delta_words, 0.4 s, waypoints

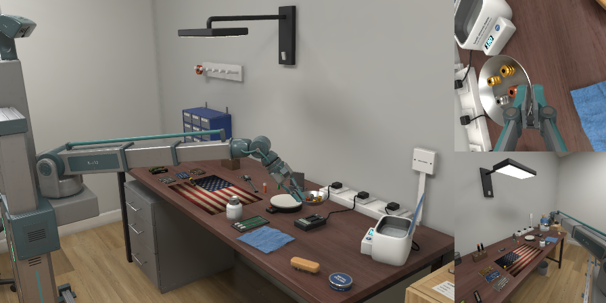R 236 601 1424, 59 79 -16, -80 53 -28, 5. Base. Camera 786, -1 28 96, 100 3 0

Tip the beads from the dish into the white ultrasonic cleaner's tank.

R near 1 tipaway 0 close 5 B500395499
